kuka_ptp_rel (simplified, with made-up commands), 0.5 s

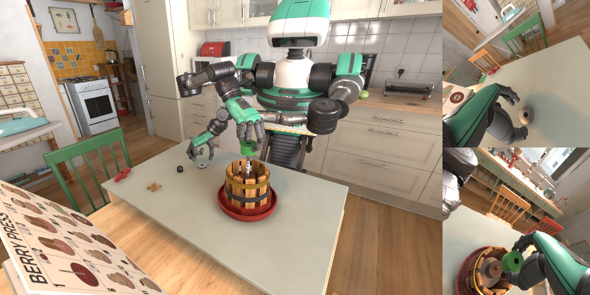R joints 89 40 -71 98 92 -69 -9, 506 -37 326, 0 0 -100, 42 91 0, 39, tips 15 19 124, 24 73 125, 6 74 125, -10 41 62, -21 40 56. L joints 79 -9 -90 77 60 -54 23, 380 -282 158, 0 0 -100, -37 93 0, 53, tips 15 -13 124, 24 -81 126, 6 -81 125, -10 -40 66, -21 -39 60. Torso joints 280. Base. Camera 1035 132 595, -80 -39 -45, -43 90 -3

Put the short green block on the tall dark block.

R: PTP_REL {A1 -0.04, A2 -0.04, A3 -0.01, A4 0.05, A5 -0.07, A6 0.06, A7 0.07}
R: GRIP(24.7)
R: SET_thumb({thumb_x -0.5, thumb_y -9.2, thumb_z 1.9})
R: SET_index({index_x 0.2, index_y 3.5, index_z 0.5})
R: SET_middle({middle_x 0.0, middle_y 1.4, middle_z 0.4})
R: SET_ring({ring_x 0.1, ring_y 1.0, ring_z -1.6})
R: SET_little({little_x -0.6, little_y -0.3, little_z -1.8})
L: PTP_REL {A1 -0.55, A2 -1.09, A3 -0.29, A4 -1.62, A5 0.58, A6 0.23, A7 -1.18}
L: GRIP(54.0)
